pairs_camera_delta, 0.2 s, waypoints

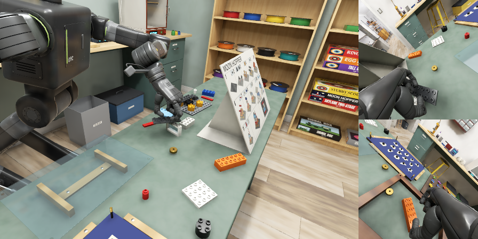R -441 263 193, -8 87 48, 92 24 -30, 25, tips 16 19 106, 16 75 107, 6 43 74, -10 40 66, -21 39 60. L -41 0 717, -8 87 48, -86 -30 41, 16, tips 17 -25 107, 18 -67 108, 6 -45 64, -10 -42 58, -22 -41 53. Base. Camera 1173, 8 -87 -49

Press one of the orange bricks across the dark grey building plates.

R: position x=+0 y=+0 z=+0 grip=-1 thumb thumb_x=+0 thumb_y=+0 thumb_z=+0 index index_x=+0 index_y=+0 index_z=+0 middle middle_x=+0 middle_y=+1 middle_z=-1 ring ring_x=+0 ring_y=+0 ring_z=+0 little little_x=+0 little_y=+0 little_z=+0 | L: position x=+34 y=-31 z=+56 rotation rx=+1.2 ry=-8.8 rz=-4.7 grip=-15 thumb thumb_x=+0 thumb_y=-3 thumb_z=-2 index index_x=+1 index_y=+5 index_z=-2 middle middle_x=+0 middle_y=+0 middle_z=+0 ring ring_x=+1 ring_y=+0 ring_z=+0 little little_x=+1 little_y=+1 little_z=+1 | base forward=+0 left=+0 turn_left=+0.0
